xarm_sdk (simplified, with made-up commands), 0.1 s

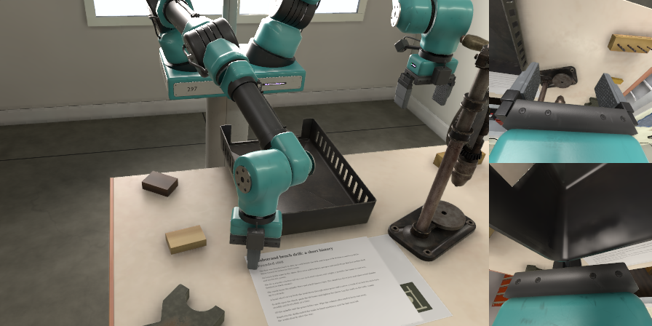R 885 -163 16, 16 -5 -99, 31 95 0, 0. L 674 293 227, 0 0 -100, 0 100 0, 94. Camera 1432 -368 660, -78 25 -58, 26 96 6
right.set_servo_cartesian([885.4, -163.3, 15.8, 179.8, 9.5, 161.7])
right.set_gripper_position(0)
left.set_servo_cartesian([673.8, 293.0, 226.5, -179.9, 0.0, 180.0])
left.set_gripper_position(850)

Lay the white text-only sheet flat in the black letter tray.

right.set_servo_cartesian([880.7, -168.4, 20.9, 180.3, 8.2, 162.1])
left.set_servo_cartesian([673.8, 292.8, 226.5, -180.0, 0.0, 180.0])
